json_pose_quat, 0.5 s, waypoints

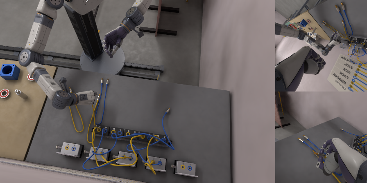R 510 -439 76, -18 18 -97, 59 80 4, 1, tips 18 35 105, 21 57 108, 6 45 63, -10 43 56, -22 41 51. L 539 -250 332, 54 -84 4, 72 48 50, 0, tips 14 -46 122, 22 -51 126, 4 -49 125, -13 -51 122, -28 -53 109. Base. Camera 1007 -571 1184, -26 28 -92, 75 67 -1
{"right": {"position": [0.510, -0.439, 0.076], "rotation": [0.117, -0.308, -0.942, -0.059], "gripper": 0.001, "thumb": [0.018, 0.035, 0.105], "index": [0.021, 0.057, 0.108], "middle": [0.006, 0.045, 0.063], "ring": [-0.010, 0.043, 0.056], "little": [-0.022, 0.041, 0.051]}, "left": {"position": [0.539, -0.250, 0.332], "rotation": [0.699, 0.482, 0.500, -0.169], "gripper": 0.000, "thumb": [0.014, -0.046, 0.122], "index": [0.022, -0.051, 0.126], "middle": [0.004, -0.049, 0.125], "ring": [-0.013, -0.051, 0.122], "little": [-0.028, -0.053, 0.109]}, "base": [0.000, 0.000, 0.000]}

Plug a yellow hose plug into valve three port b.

{"right": {"position": [0.570, -0.444, 0.119], "rotation": [-0.035, -0.308, -0.951, -0.004], "gripper": 0.000, "thumb": [0.020, 0.045, 0.100], "index": [0.021, 0.046, 0.102], "little": [-0.022, 0.042, 0.051]}, "left": {"gripper": 0.001, "thumb": [0.019, -0.068, 0.111], "index": [0.019, -0.035, 0.119], "middle": [0.005, -0.044, 0.122], "ring": [-0.013, -0.052, 0.122], "little": [-0.027, -0.053, 0.109]}}
